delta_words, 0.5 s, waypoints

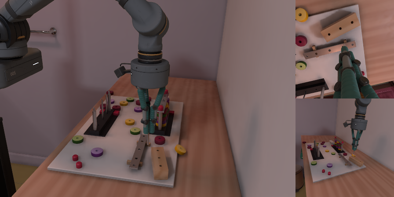R 14 364 664, 1 100 -1, 34 -1 -94, 4. Base. Camera 504, 1 38 93, 100 -3 0

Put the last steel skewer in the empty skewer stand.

R left 133 up 9 away 154 tipaway 0 close 4
